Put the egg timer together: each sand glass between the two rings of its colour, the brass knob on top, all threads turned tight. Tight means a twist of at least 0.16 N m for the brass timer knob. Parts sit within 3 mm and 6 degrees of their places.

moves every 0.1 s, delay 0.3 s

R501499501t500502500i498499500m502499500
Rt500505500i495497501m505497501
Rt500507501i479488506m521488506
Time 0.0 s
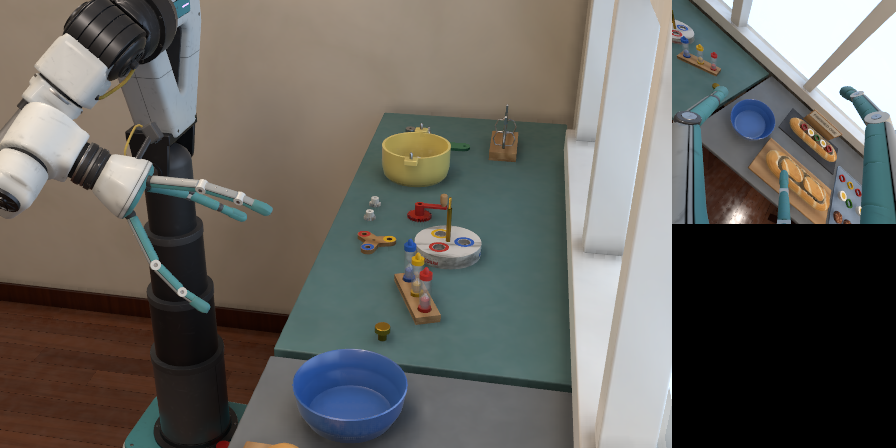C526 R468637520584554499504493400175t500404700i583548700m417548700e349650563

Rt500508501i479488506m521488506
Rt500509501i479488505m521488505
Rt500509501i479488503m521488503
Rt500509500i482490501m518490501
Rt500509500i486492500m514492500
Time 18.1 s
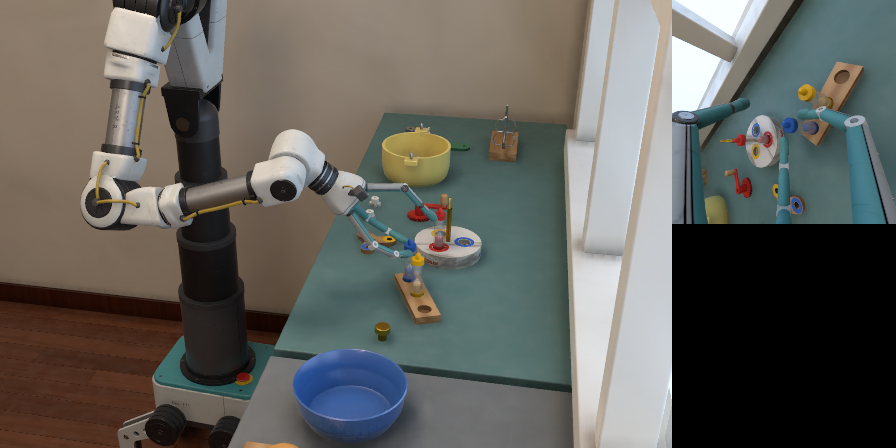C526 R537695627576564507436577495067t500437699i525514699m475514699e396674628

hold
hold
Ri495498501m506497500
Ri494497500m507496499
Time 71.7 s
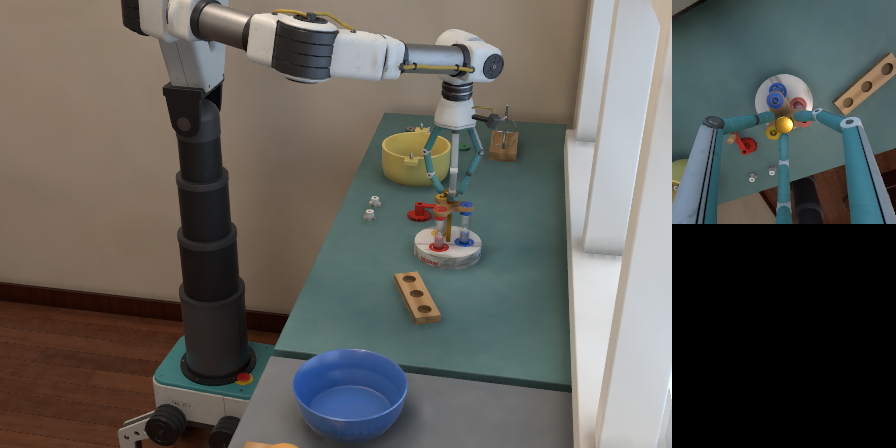C526 R560685661499600500414500448033t500477700i520512699m480511699e489594610

R499499501500433500500
R499499501500433500500
R499499501500433500500
R499499502500433500500
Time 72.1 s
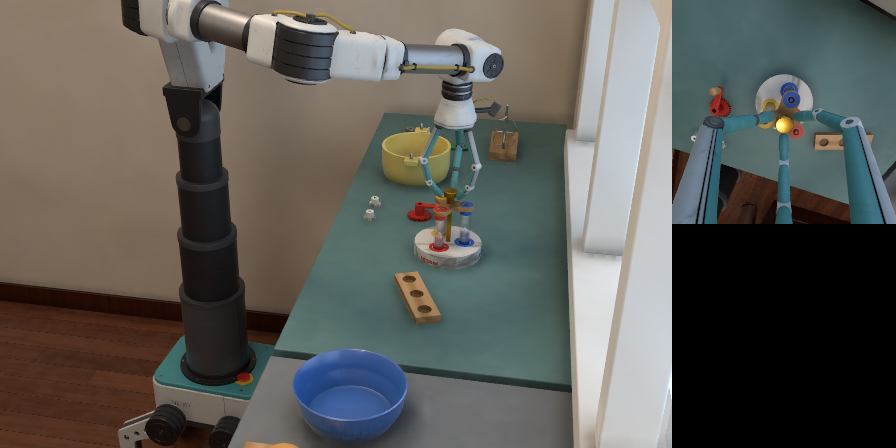C526 R560685660500600500478500403033t500477700i520512699m480511699e489594610

R499499502500433500500
R499499501500433500500e499500499
R499499501500433500500
R499499501500434500500
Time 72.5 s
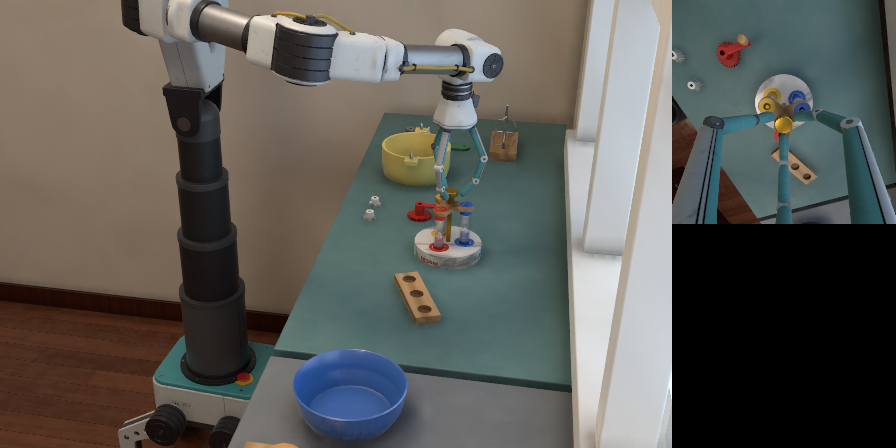C526 R560685660500600500554500416033t500477699i520512699m480511699e489595609

R499499502500434500500
R499499501500437500500
R499499501500455500500
R499499501500476500500
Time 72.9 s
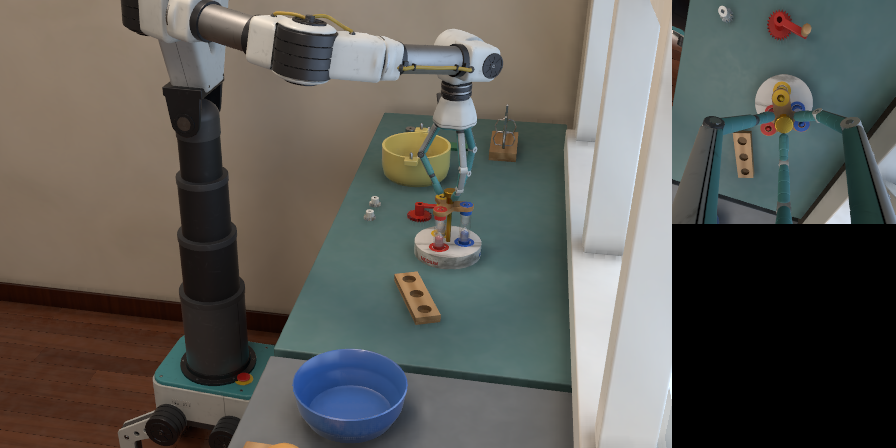C526 R560685660500600500598500480033t500477700i520512699m480511699e489594609

hold
hold
hold
Rt500503500i498499500m502499500
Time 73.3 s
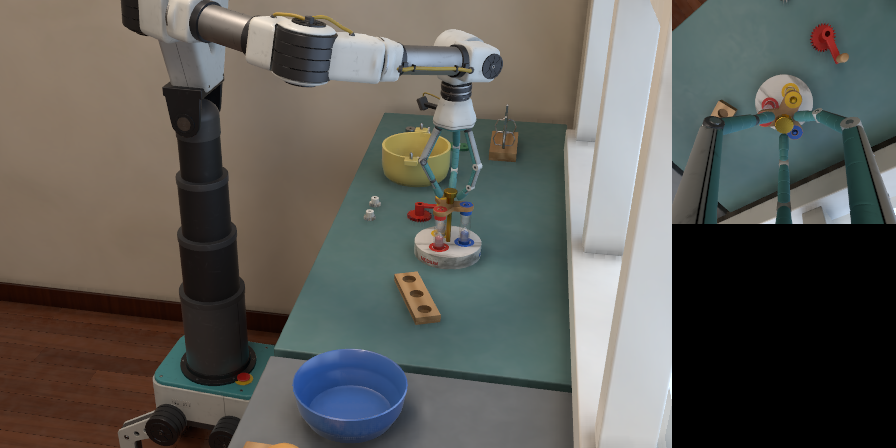C526 R560685660500600500596500529033t500477700i520512699m480511699e489595609

Rt500505500i496498500m504498500
Rt500505500
Rt500504500i497498500m504498500
Rt500501500i500499500m501500500
Rt500506498i494496498m507496498
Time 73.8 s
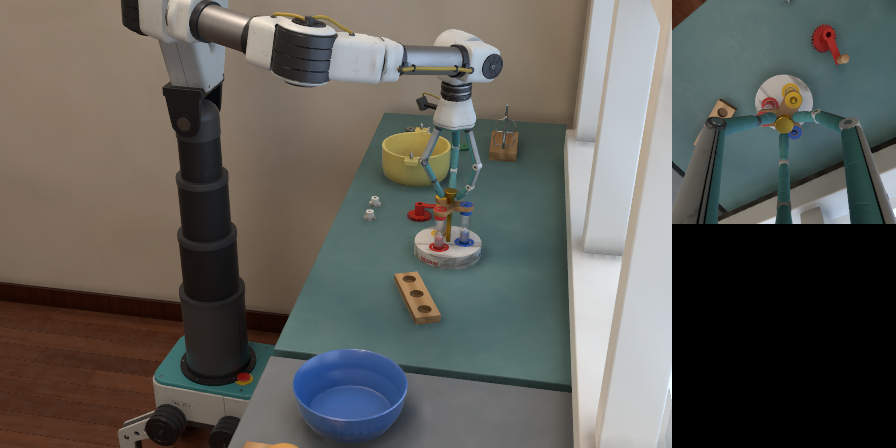C526 R560685660500600500595500530027t500481700i518510699m483510699e489595609

Rt500511496i487493495m513492495
Rt500514495i484491494m516490493
R500498502500502500500
R500498502500512500500t500512496
R500498502500525500500m515491494
R499498502500541500500e499497499
R499498502500554500500
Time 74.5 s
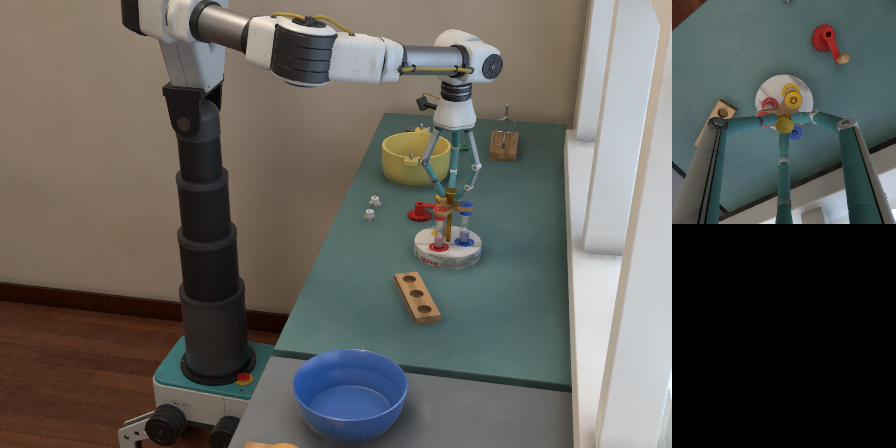C526 R560685660500600500596500528022t500483699i516509699m485509699e489595609

R499498502499562500500
R500498502499566500500
R500498502500567500500
R500498501500567499500
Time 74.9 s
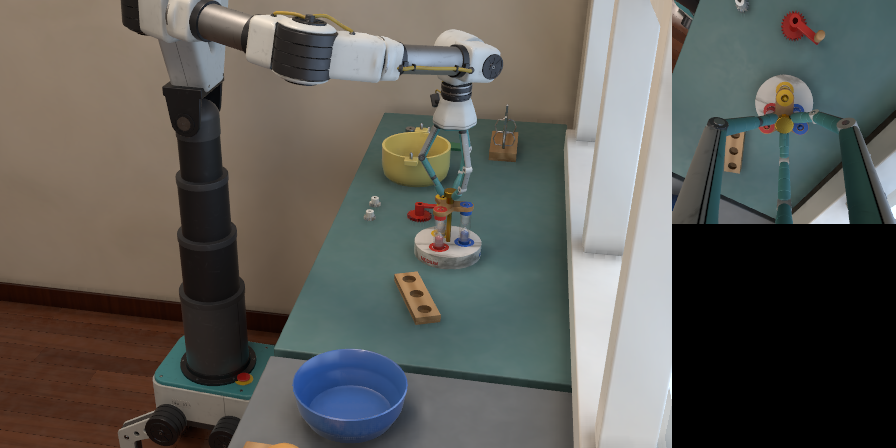C526 R560685660500600500599500488022t500483699i516508699m485509699e489594609

R499498501500567499500i485493495m515490494
R499498501500567500500
R499498501500567500500e499499499
R499498501500567500500
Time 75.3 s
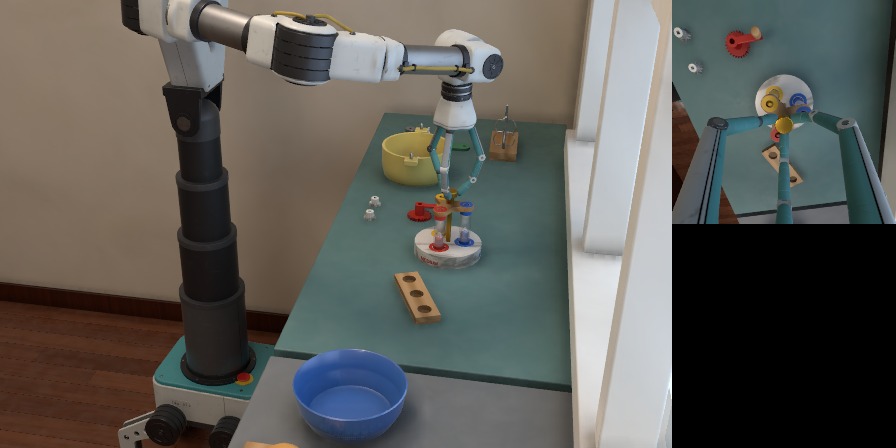C526 R560685660500600500553500415022t500483699i515508699m485509699e489594609

R499498501500567500500
R499498501500567500500
R499498501500567500500
R499498501500566500500
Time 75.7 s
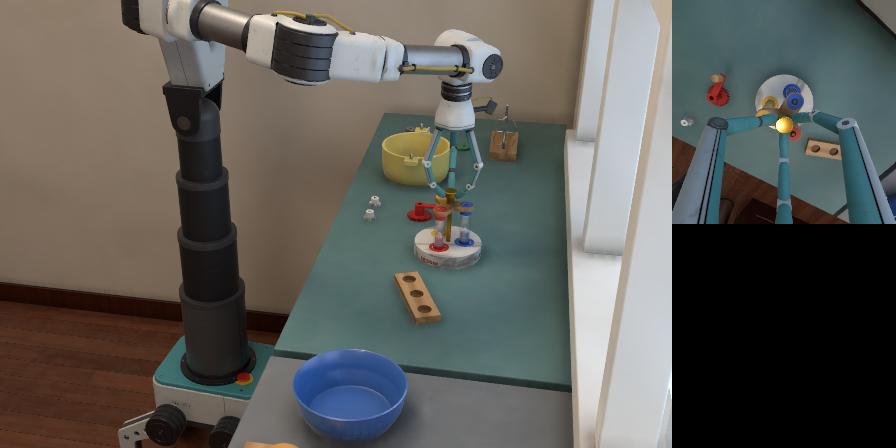C526 R560685660500600500486500401022t500483699i515509699m485509699e489594609

R499498501500566500500e502497501
R499498501500567500500
R499498501500567500500
R499498501500567500500
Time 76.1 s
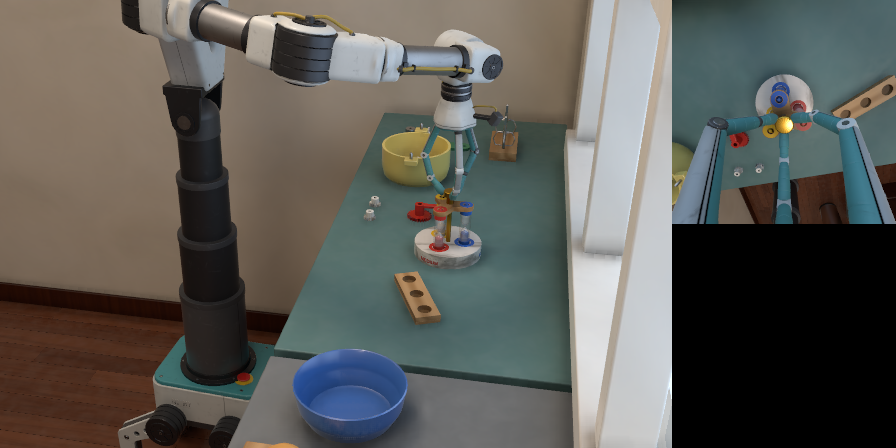C526 R560685660500600501414500449022t500483699i515509699m485509699e489595609

R499498501500567501500
R499498502500567501500
R499498502500567500500
R499498502500566500500
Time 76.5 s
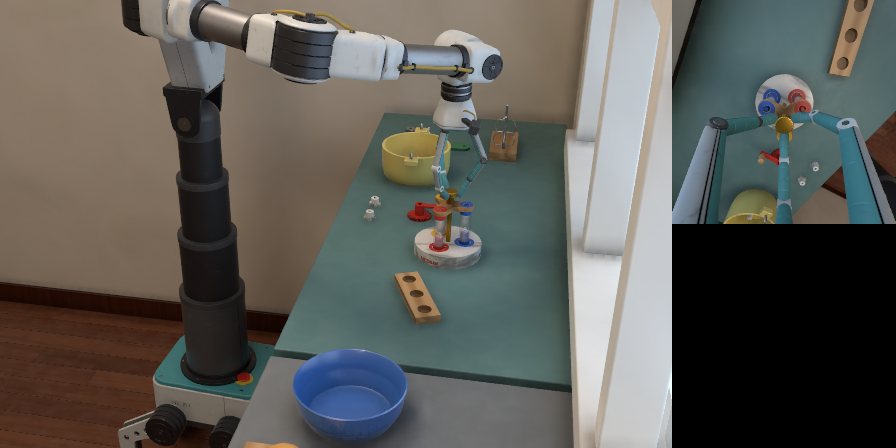C526 R560685660500600500403500526022t500483699i515509699m485509699e489594609

R499498502500566500500m514489494
R499498502500567500500
R499498502500567500500
R499498502500567500500e500498500
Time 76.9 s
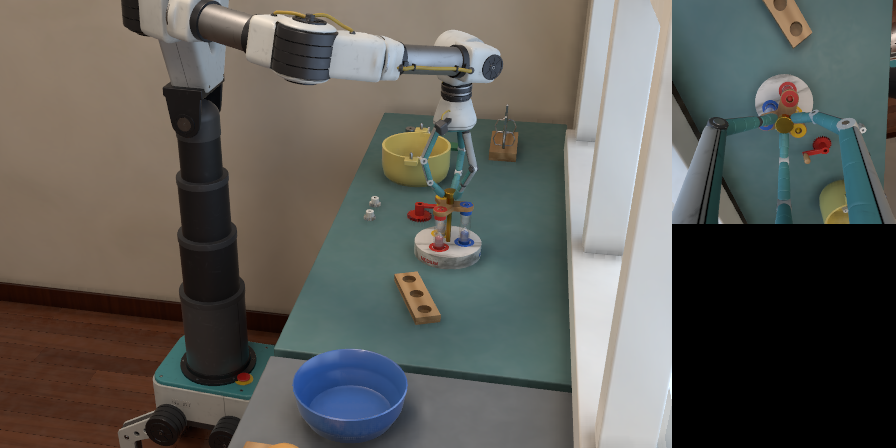C526 R560685660500600501451500587022t500483699i515509699m485509699e489594609

R499498502500567500500
R499498502500563500500
R499498502500545500500
hold
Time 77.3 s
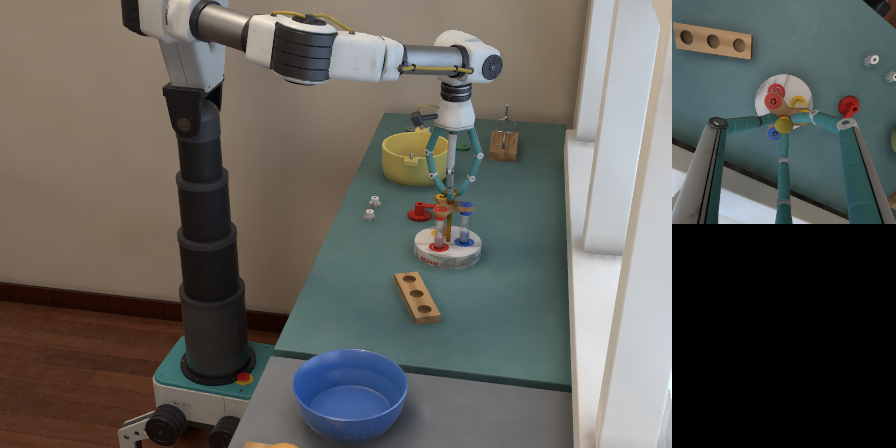C526 R560685660500600500528500596022t500483699i515509699m485508699e489594609

hold
hold
hold
R499498501500498500500t500509497i489495496m511493496
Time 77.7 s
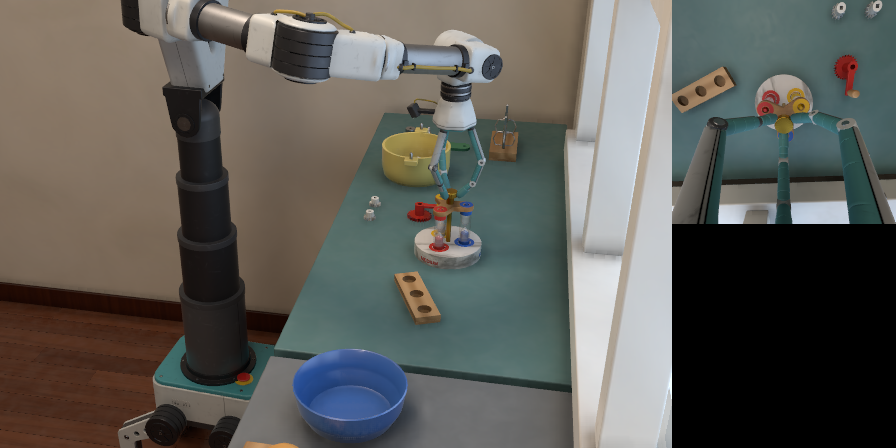C526 R560685660500600500570500571022t500483699i515509699m485508699e489594609

R500498502500495500500t500503499i496498499m504497499
R500498502500489500500t500499500i501500500m499500500
R500498502500480500500t500499500i501501500m499501500
R499499501500464500500t500499500i502501500m499502500
R499499501499448500500t500499500i502501500m498502500
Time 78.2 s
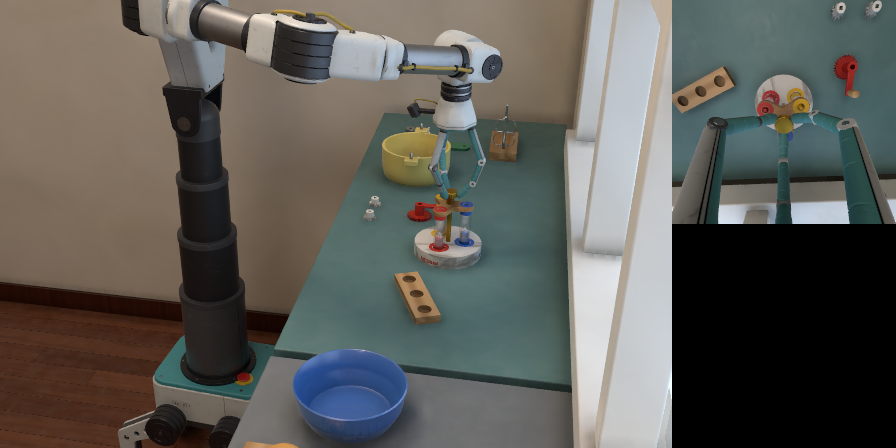C526 R560685660500600500569500572023t500482699i515509699m484508699e489594609

R499499501499438500500t500499500
R499499501500434500500
R499499501500433500500t500498500i501500500
R499499501500433500500i501501500m500501500
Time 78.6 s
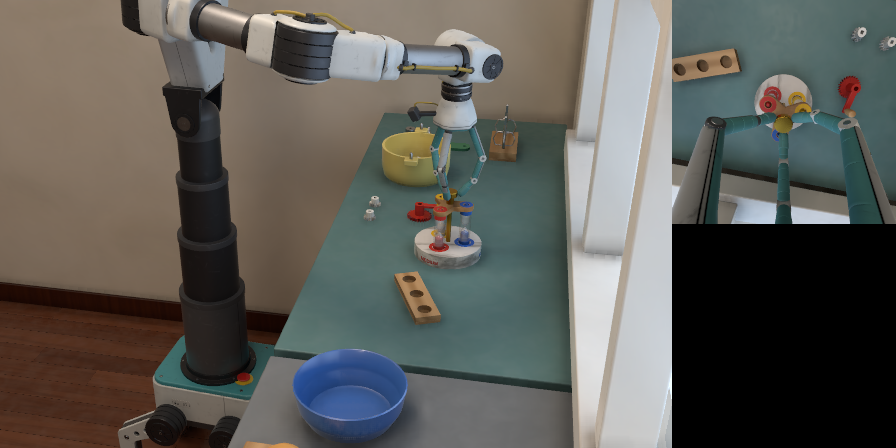C526 R560685660500600500538500593027t500480699i517510699m482509699e489594609

R499499501500433500500i501501500m499501500e499498499
R499499502500433500500
R499499501500433500500i501500500
R499498501500433499500
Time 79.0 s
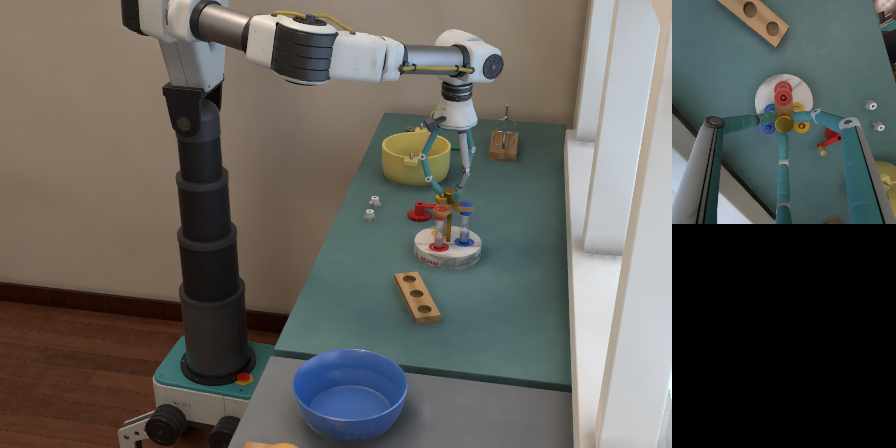C526 R560685660500600500460500592030t500478699i518511699m481510699e489594609

R499498501500433499500
R499499501500433500500
R499499502500433500500
R499499502500433500500
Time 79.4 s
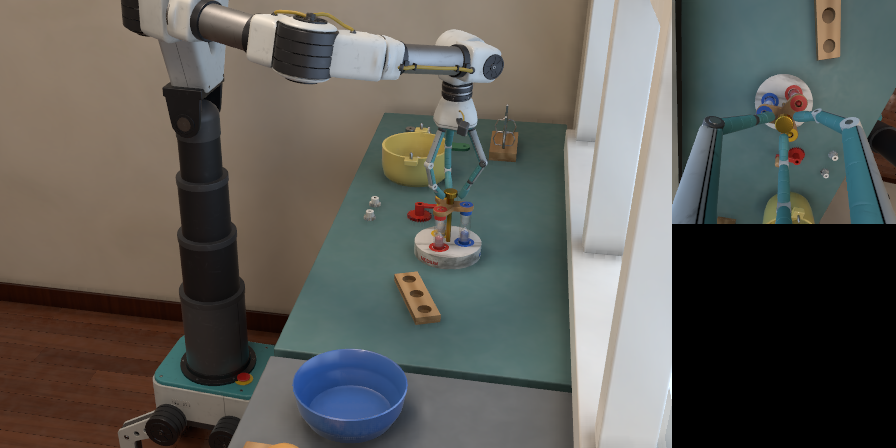C526 R560685660500600500406500535032t500478699i519511699m480511699e489594609

R499499501500433500500
R499499501500433500500
R499499501500433500500e500498500
R499499502500433500500
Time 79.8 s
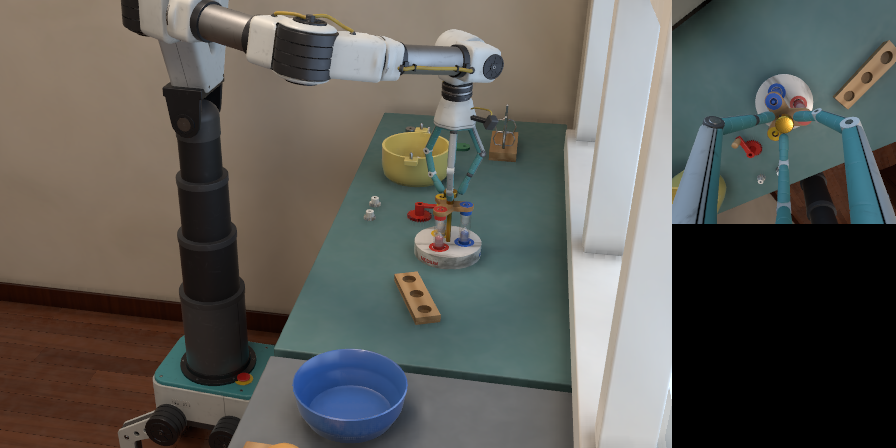C526 R560685661500600500410500457032t500478699i520511699m480511699e489594609

R499498501500433499500
R499498501500433499500
R499498501500433500500
R499499501500433500500
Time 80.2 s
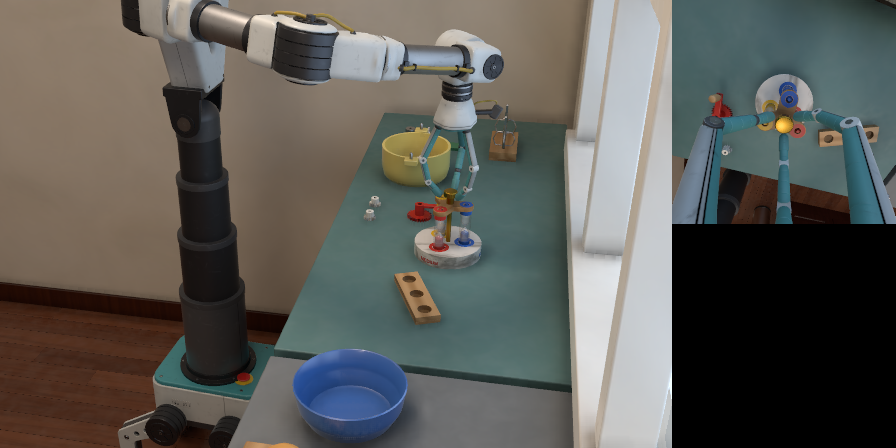C526 R560685660499600500458500409032t500478699i520511699m480511699e489594610

R500499502500433500500
R499499501500433500500
R499499501500433500500
R499499501500433500500
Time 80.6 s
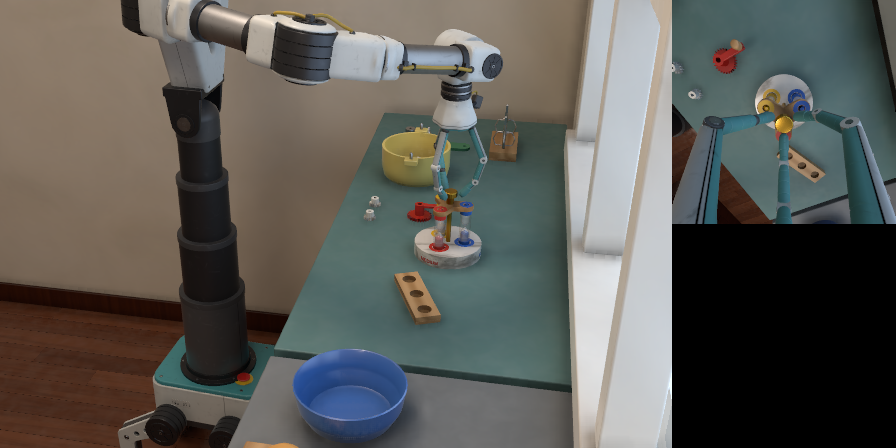C526 R560685660500600500546500411032t500478699i520511699m480511699e489594609

R499499502500433500500
R499499502500437500500e500498500
R499499502500455500500
hold
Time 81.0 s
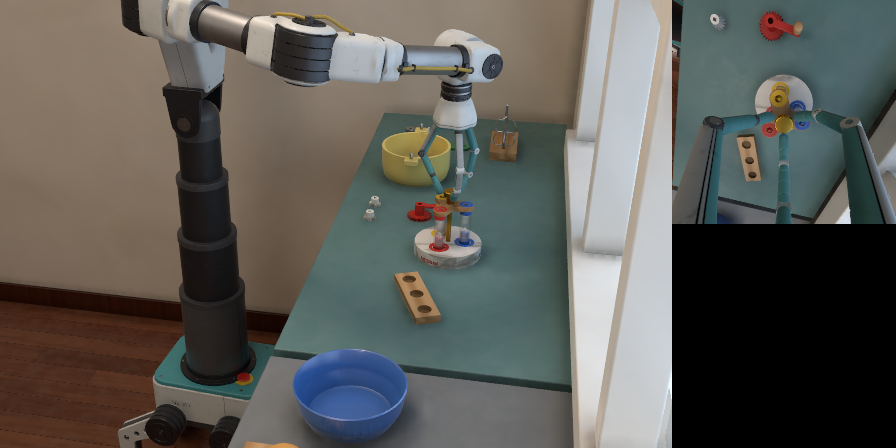C526 R560685660500600500596500471032t500478699i520511699m480511699e489595609

hold
hold
hold
R499498501t500502500i499499500m502499500
